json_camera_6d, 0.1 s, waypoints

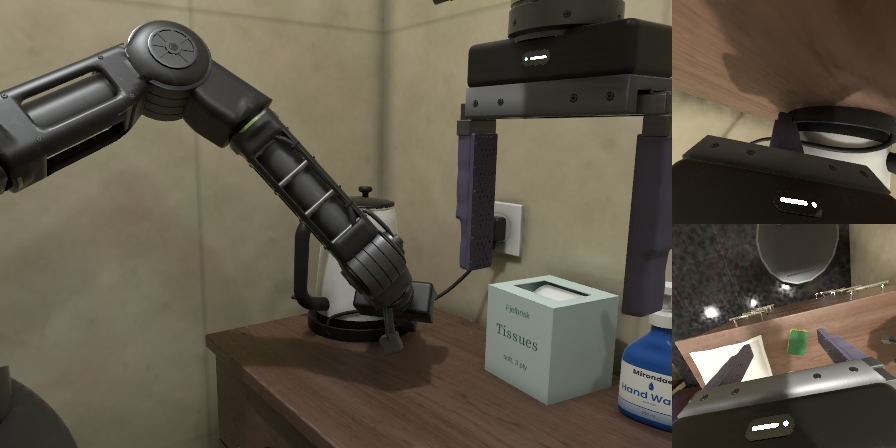R 137 29 352, 0 99 17, -55 -14 82, 110. L 121 163 901, 29 44 85, -94 -6 35, 0. Camera 1155, 0 -99 -17
{"right": {"position": [0.137, 0.029, 0.352], "rotation": [-0.834, 0.093, -0.543, -0.551, -0.139, 0.823], "gripper": 0.110}, "left": {"position": [0.121, 0.163, 0.901], "rotation": [-0.201, 0.897, -0.394, -0.936, -0.057, 0.347], "gripper": 0.000}}

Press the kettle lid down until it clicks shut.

{"right": {"position": [0.136, 0.029, 0.353], "rotation": [-0.834, 0.094, -0.544, -0.552, -0.138, 0.823], "gripper": 0.110}, "left": {"position": [0.120, 0.163, 0.902], "rotation": [-0.203, 0.898, -0.390, -0.934, -0.058, 0.352], "gripper": 0.000}}
